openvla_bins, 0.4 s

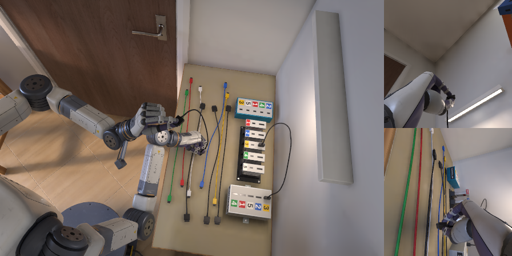R 33 97 1224, 45 70 56, 76 -63 18, 1, tips 14 39 123, 24 55 126, 5 55 125, -10 40 61, -21 40 55. L -50 -16 806, 100 -4 -8, 9 45 89, 0, tips 16 -38 124, 16 -57 125, 6 -46 62, -10 -43 56, -22 -42 51. Base. Camera 2000, 4 -40 -91

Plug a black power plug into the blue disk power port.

147 100 75 99 96 131 0 128 128 128 128 128 128 128 128 128 128 128 126 128 128 126 133 109 130 154 96 141 0 128 128 128 128 128 128 128 128 128 128 128 128 128 128 128 128 128 128
